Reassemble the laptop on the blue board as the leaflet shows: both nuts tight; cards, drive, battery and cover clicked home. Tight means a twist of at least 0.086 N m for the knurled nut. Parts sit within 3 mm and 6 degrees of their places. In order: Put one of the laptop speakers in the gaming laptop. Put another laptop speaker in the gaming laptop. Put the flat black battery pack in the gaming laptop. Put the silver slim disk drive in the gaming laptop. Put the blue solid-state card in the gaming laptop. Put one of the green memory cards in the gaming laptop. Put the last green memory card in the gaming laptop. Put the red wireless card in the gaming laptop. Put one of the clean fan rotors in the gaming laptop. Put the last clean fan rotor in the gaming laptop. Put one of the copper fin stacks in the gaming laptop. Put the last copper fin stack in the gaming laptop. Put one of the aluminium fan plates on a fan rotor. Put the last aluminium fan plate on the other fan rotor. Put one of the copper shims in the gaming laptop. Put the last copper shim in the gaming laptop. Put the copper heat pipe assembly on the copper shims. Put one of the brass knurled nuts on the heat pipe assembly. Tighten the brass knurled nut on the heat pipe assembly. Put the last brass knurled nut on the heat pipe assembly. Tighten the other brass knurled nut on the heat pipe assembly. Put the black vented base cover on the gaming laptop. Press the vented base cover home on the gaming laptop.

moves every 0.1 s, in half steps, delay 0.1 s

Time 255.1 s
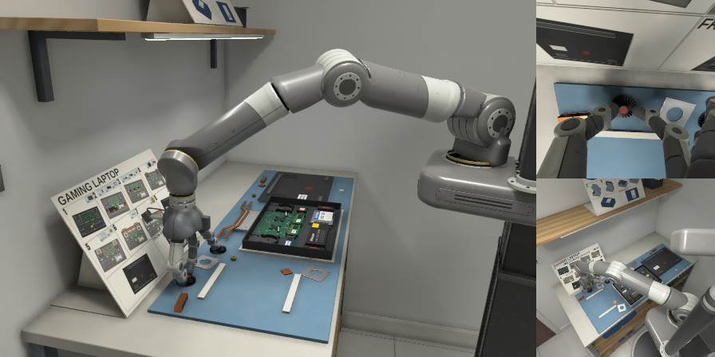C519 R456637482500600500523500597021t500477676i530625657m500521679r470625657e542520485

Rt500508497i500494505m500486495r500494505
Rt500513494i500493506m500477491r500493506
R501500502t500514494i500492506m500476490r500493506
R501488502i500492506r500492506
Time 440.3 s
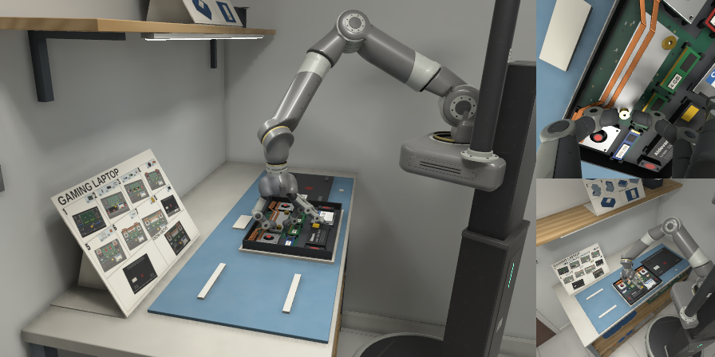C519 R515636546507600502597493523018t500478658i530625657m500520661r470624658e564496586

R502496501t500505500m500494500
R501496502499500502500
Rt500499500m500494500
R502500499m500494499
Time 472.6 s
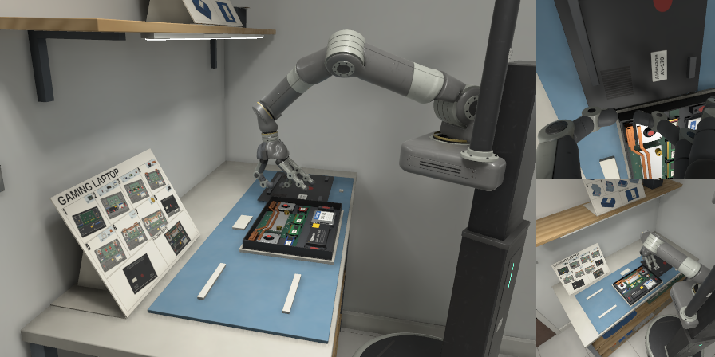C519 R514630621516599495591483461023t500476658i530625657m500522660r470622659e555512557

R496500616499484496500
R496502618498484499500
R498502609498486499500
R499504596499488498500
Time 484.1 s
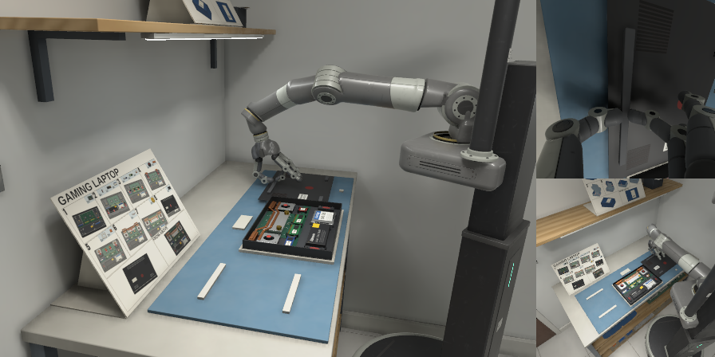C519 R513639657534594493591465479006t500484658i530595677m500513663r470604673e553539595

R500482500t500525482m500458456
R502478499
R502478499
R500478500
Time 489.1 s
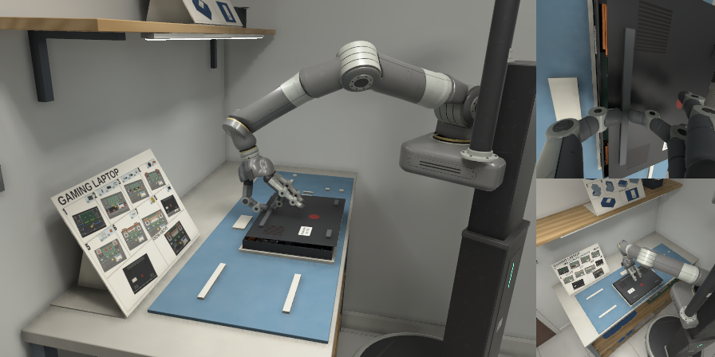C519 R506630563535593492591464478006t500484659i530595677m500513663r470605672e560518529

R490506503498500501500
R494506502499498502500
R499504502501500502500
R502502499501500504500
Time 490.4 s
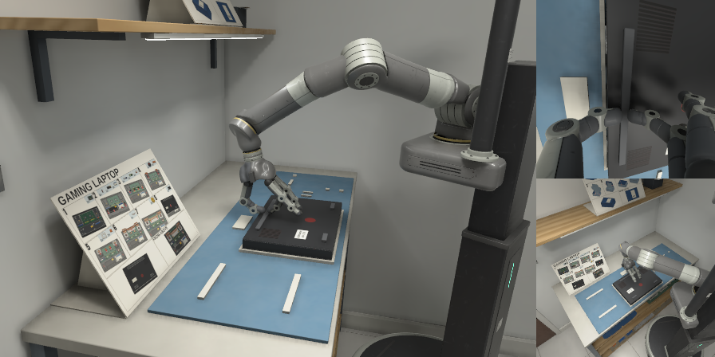C519 R505632563525597494594475477006t500484659i530595677m500512662r470605672e563515525

Rt500499500m500499500r500501500
Rt500498500m500501500
Rt500497500m500503500
Rt500495500m500505500
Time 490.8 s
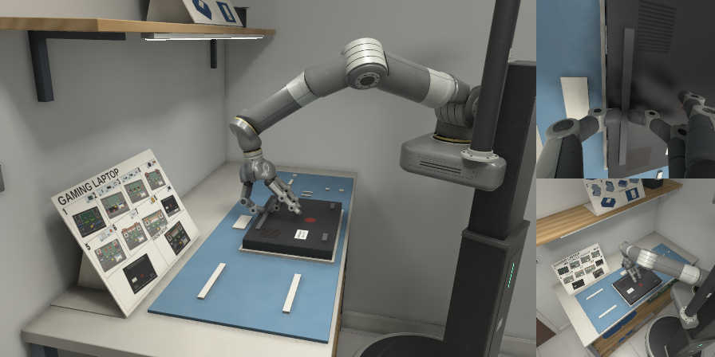C519 R505632563524597494594475477007t500483659i530595677m500513663r470605672e563515525

R501500502t500492499i500509496m500509499r500506496
Ri500517491m500509499r500512491
Rt500496499i500518489m500506498r500509493
Ri500514490r500513490
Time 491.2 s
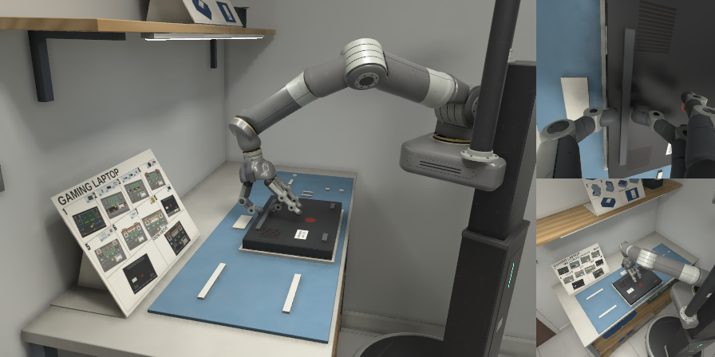C519 R505632563525597494594475477022t500476659i530606671m500521662r470610669e562515525

Ri500512491r500512490
Ri500512491r500510492
Ri500509493
hold
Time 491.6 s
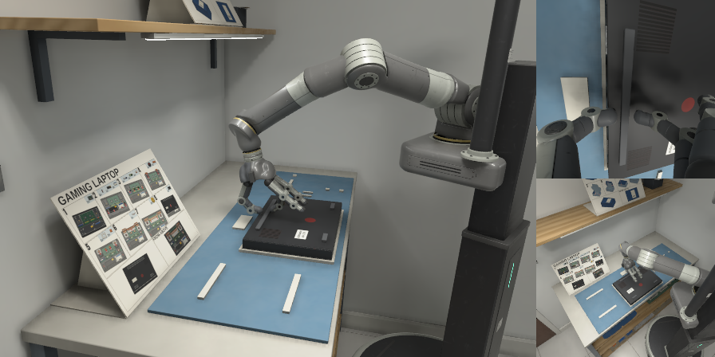C519 R505632563525597494594475477025t500475658i530622660m500523660r470617663e562515525

R500498500r500505496
R504486499i500503497
R508466498r500505496
R526460495500500508500r500505496e532460472
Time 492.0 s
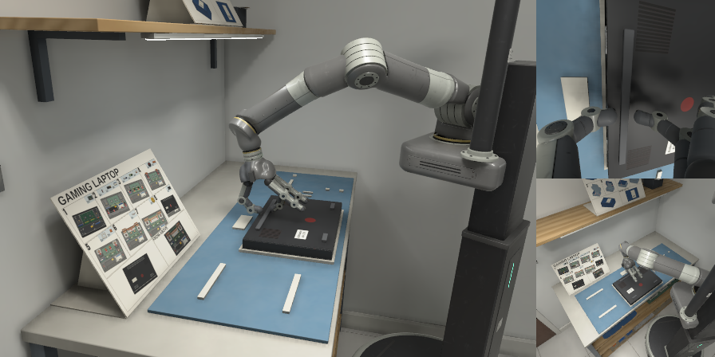C519 R506630563525597494594475477025t500475658i530622660m500523660r470621661e564513525

R553472489504500520500e560438447
R572484481505500526500e578430438
R582490481508500529500
R587494483508500529500
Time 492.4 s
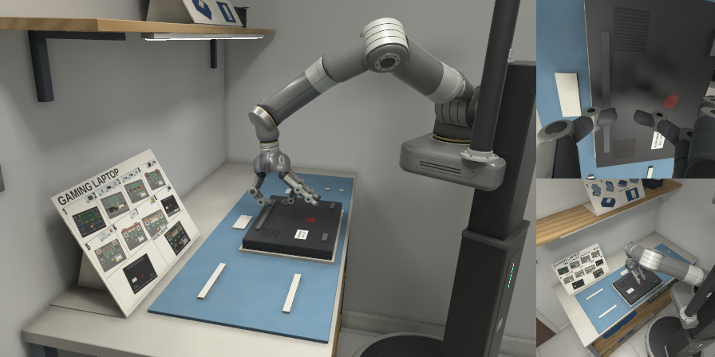C519 R517625560509600497597491477025t500475658i530622659m500523660r470624657e579498512

R580496483507500525500
R565496487506500521500
R546498493504500513500
R530500496502500508500
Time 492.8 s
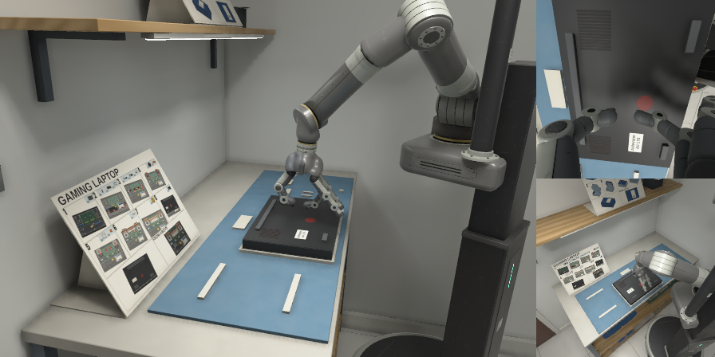C519 R533624557490599502597510477025t500475658i530622659m500523660r470625657e594487506

R518500497502500506500
R512500497
hold
R502500499500500500500
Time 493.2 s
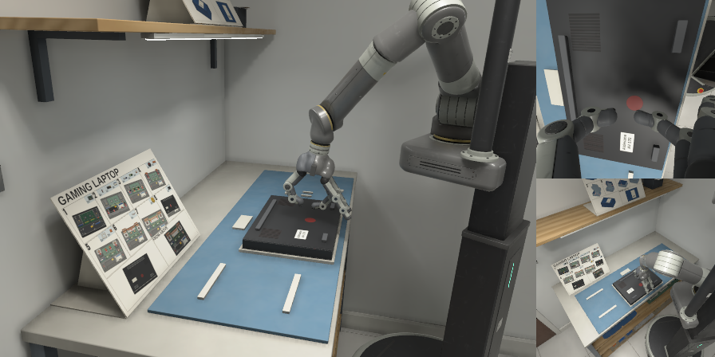C519 R536624556486599503596514477025t500475658i530622659m500523660r470625657e597485506

R500500500
hold
hold
Rt500502501i500501499m500499501r500497502
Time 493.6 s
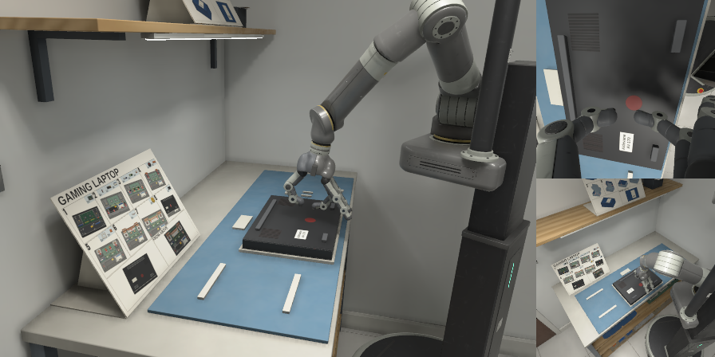C519 R536624556486599503596514477025t500475658i530622659m500523660r470625657e597485506

Rt500514507i500485512m500502511r500484512
Rt500536511i500445529m500493521r500438532
Rt500556506i500416530m500495525r500413531
Rt500563492i500410518m500493518r500404519
Rm500490507
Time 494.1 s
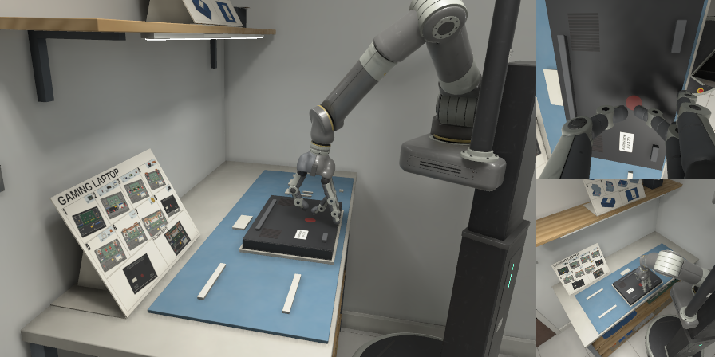C519 R536624556486599503596514477000t500515675i530549691m500529688r470547691e597485506

Rt500535480m500486501r500466498
Rt500521484i500487498m500478498r500487498
Rt500510491i500488492m500471492r500491493
Rt500491500i500490476m500467475r500493476
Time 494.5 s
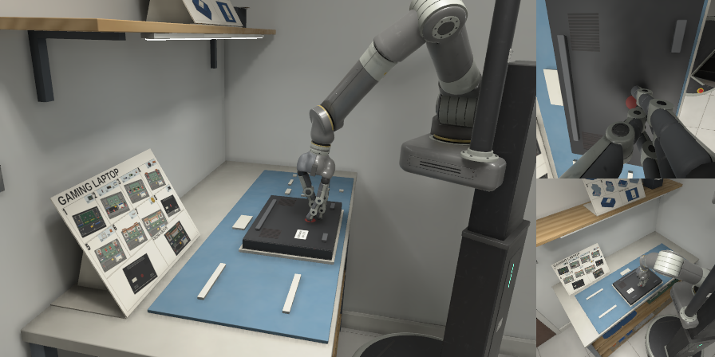C519 R536624556486599503596514477000t500525674i530513688m500539691r470511688e597485506

Rt500479501i500494454m500472454r500496454
Rt500472504i500506454m500481448r500507454
Rt500475505i500511470m500481455r500512470
Rt500480506m500484470r500510489
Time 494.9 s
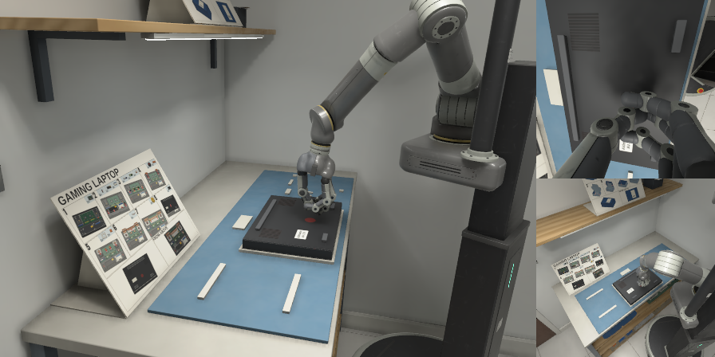C519 R536624556486599503596514477000t500510672i530506642m500526656r470506642e597485506

Rt500492501i500506497m500499493r500506497
Ri500503496m500500496r500503496
R500506500t500498501i500502496m500498495
R500520500t500500501
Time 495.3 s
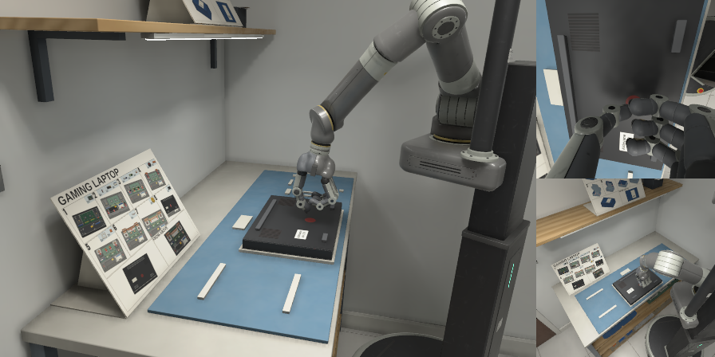C519 R536624556486599503596514477000t500498674i530514634m500518636r470514634e597486506

R500530500m500498498
R499528502t500501501
R500522500
R500520500m500499500
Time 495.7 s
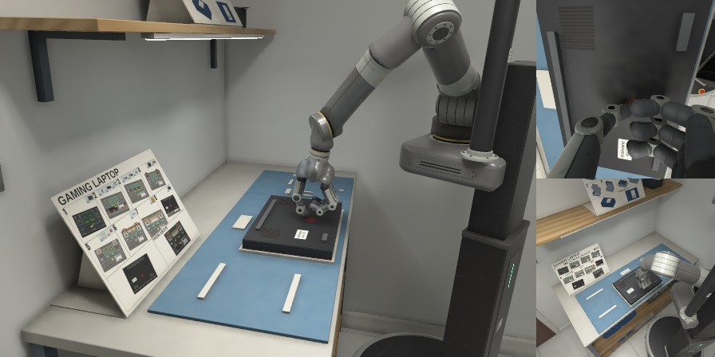C519 R536629556486599503596514477000t500499675i530514633m500516633r470514633e593489506

R504526499t500501501
R506532498t500502501m500498499
R508534498t500501503
hold
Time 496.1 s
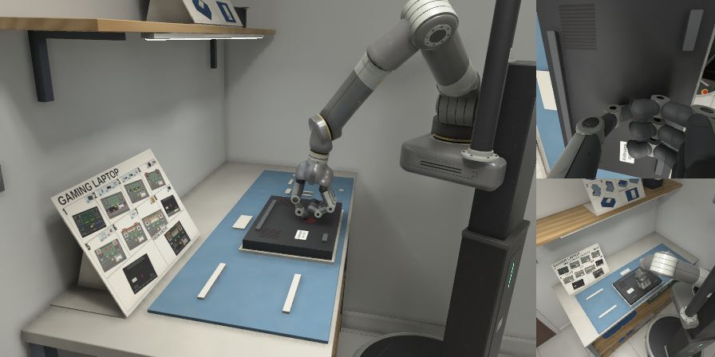C519 R535630556485599503596516477000t500503672i530514633m500515633r470514633e592490506

R512526497
R513508496t500498505
R513492496t500497506
R508482498t500497505
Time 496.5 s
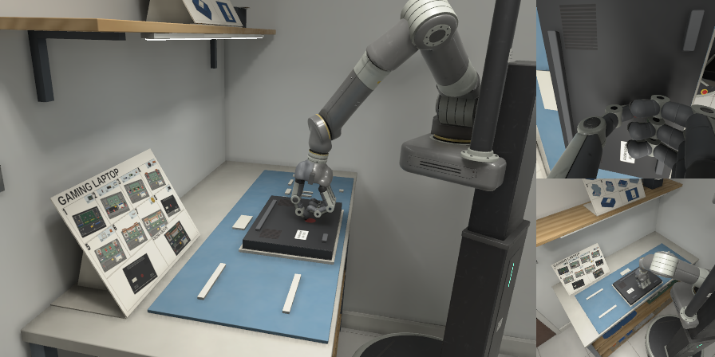C519 R535629556486599503596515477000t500501675i530514633m500514632r470514633e594489506

R502474499
R501474502t500499499
R502484499t500500498
R500490500
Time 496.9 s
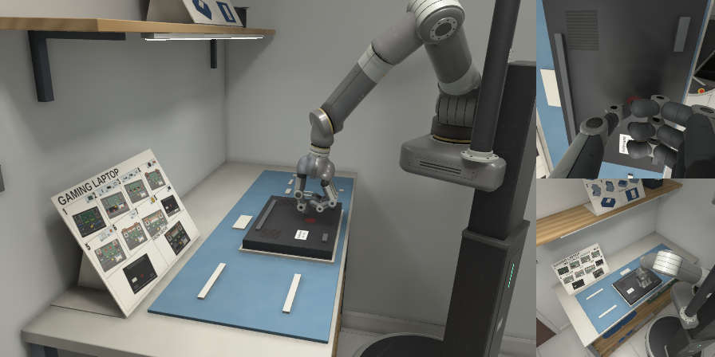C519 R536625556486599503596514477000t500500678i530514633m500514632r470514633e597485506

R500494500t500500499
hold
hold
hold
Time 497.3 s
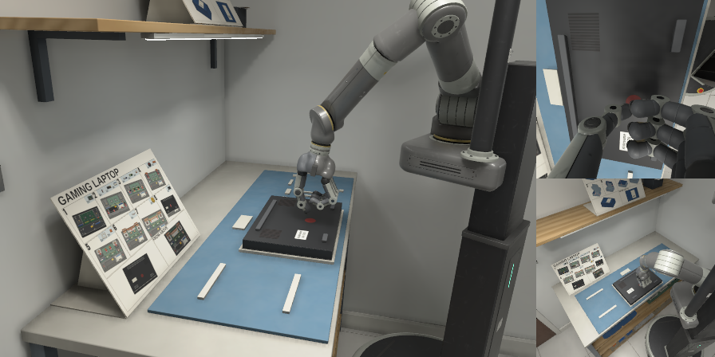C519 R536624556486599503596514477000t500500676i530514633m500514632r470514633e597485507

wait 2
R506480500499500498500
R514456498498500494500e525466516
R521436494497500490500e539450526
R526424495499500488500e548450524
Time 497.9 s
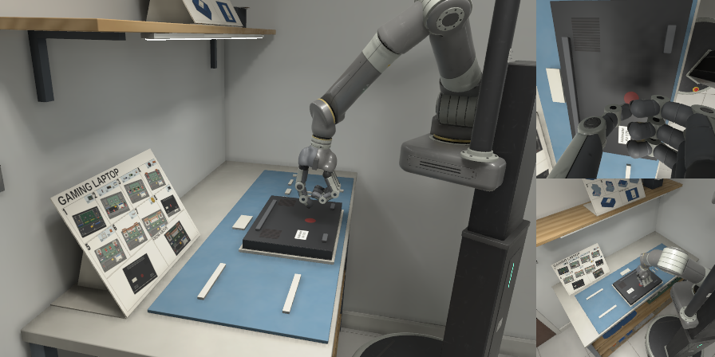C519 R539615555490599502597510477000t500500676i530514633m500514632r470514633e603478510

R527420494499500488500e552458514
R527424494499500488500
R522438496499500490500
R516456497498500492500e525476522
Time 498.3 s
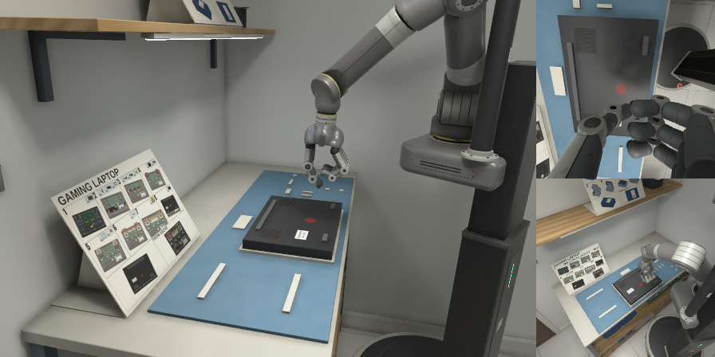C519 R545599554497600501597503477000t500500676i530514633m500514632r470514633e614470513

R508478498498500494500e510484520
Re500496506
hold
R500500500
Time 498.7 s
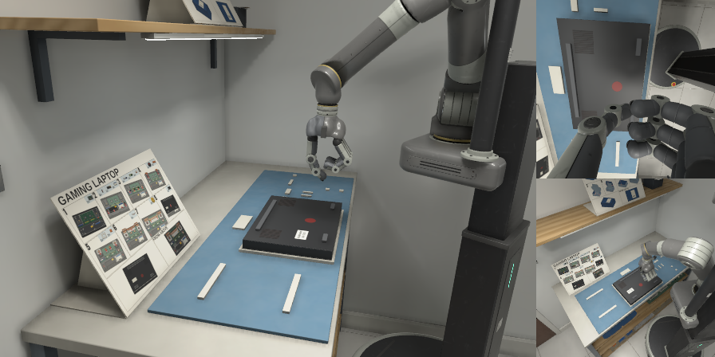C519 R546596554500600500597500477000t500500676i530514633m500514632r470514633e615467515

Rm500500501
Rt500487505i500504513m500505514r500504513
Rt500457510i500524537m500525538r500524537
Rt500428505i500556545m500556545r500556545
